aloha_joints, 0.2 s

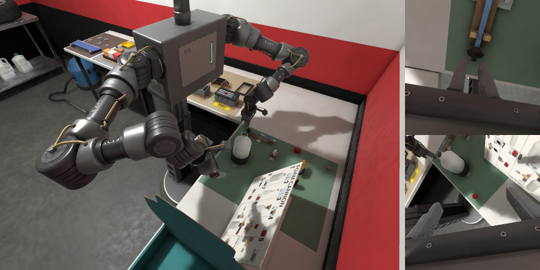R joints 77 63 -64 122 -72 21 96, 438 -249 360, 1 61 -79, 85 -41 -31, 110. L joints 70 35 -124 127 -61 -40 5, 283 248 52, 0 0 -100, 15 -99 0, 21. Torso joints 921. Base. Camera 681 -568 907, -47 49 -73, 74 68 -1
[1.215, 0.610, -2.158, 2.214, -1.059, -0.693, 0.088, 0.19, 1.352, 1.096, -1.120, 2.127, -1.250, 0.369, 1.677, 1.00, 0.921, 0.000, 0.000, 0.000]

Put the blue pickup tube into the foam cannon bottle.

[1.165, 0.614, -2.151, 2.151, -1.011, -0.707, 0.010, 0.19, 1.351, 1.097, -1.120, 2.127, -1.250, 0.369, 1.676, 1.00, 0.921, 0.000, 0.000, 0.000]
